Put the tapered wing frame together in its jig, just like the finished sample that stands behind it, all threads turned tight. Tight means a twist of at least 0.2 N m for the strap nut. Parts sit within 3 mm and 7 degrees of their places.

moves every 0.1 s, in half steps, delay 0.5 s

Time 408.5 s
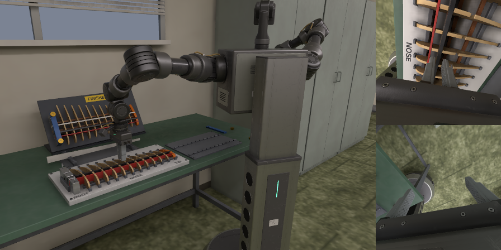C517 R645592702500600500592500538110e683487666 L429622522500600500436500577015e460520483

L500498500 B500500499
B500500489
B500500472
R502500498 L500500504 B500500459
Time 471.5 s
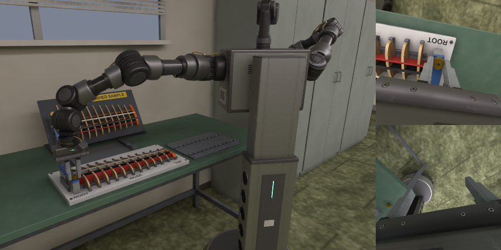C517 R663592693500600500596500526110e695487652 L395621478500600500414500449022e449524501

L496500498498614500500
L496500498500614500500e498498504
L496500498500614500500e498502502
L496500498500614500500e500506498
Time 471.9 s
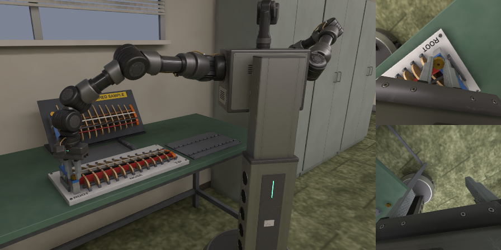C517 R663592693500600500596500526110e695487652 L396621478500600501403500526022e447519503

L496500498500616500500e498506500
L496500498500614500500e498502502
L496500498500614500500e500502500
L496500500500614500500e500500500
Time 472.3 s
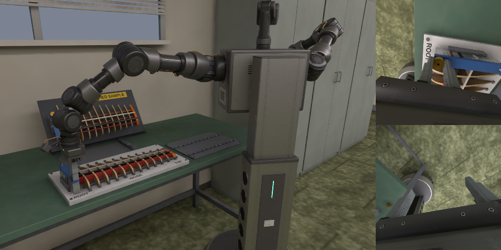C517 R663592693500600500596500526110e695487652 L396621478500600501450500587022e446517505

L496500500500614500500e500500500
L496500500500614500500e498500502
L496500500500614500500e498502502
L496500500500614500500
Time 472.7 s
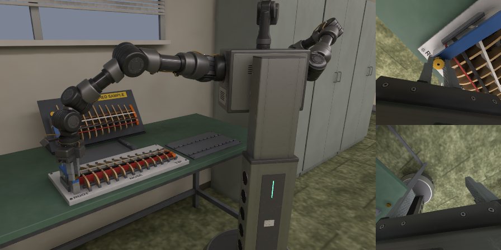C517 R663592693500600500596500526110e695487652 L396621478500600500527500596022e446518505

L496500500500614498500
L496500500500614498500
L496500500500590500500
L498500500500550500500
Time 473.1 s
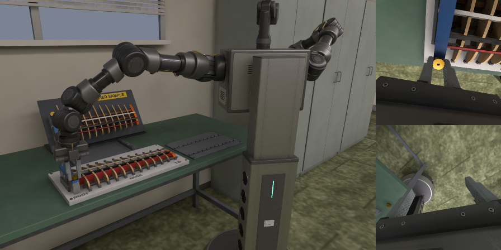C517 R663592693500600500596500526110e695487652 L396621477500600500588500548022e446517505

hold
hold
hold
L498500500500498500510
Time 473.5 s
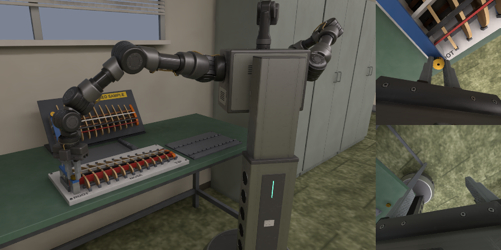C517 R663592693500600500596500526110e695487652 L396621477500600500596500472022e445515508

L498500500500498500509
hold
hold
L500500500500476500500
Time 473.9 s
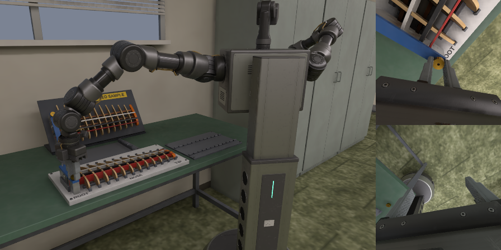C517 R663592693500600500596500526110e695487652 L395621477500600500587500451022e444515509

L500500500500436500500e510510485
L500500500500402500500
L500500500500388500500
L500500498500384500500
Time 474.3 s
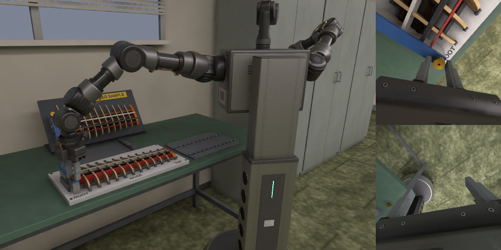C517 R663592693500600500596500526110e695487652 L395622478500600500588500452031e444515509

L500498500500386500500
L502498500500388500500
L502500500498388500500e510528485
L500500500498388500500
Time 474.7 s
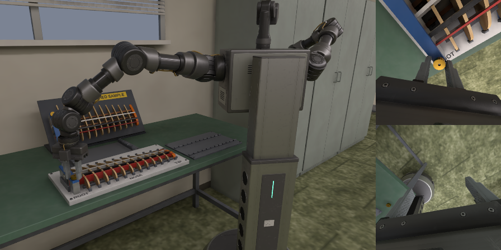C517 R663592693500600500596500526110e695487652 L395622478500600500600500497031e445516507

L500500500500388500500
L500500500500386500500
L502500500500386500500
L502500502500388500500
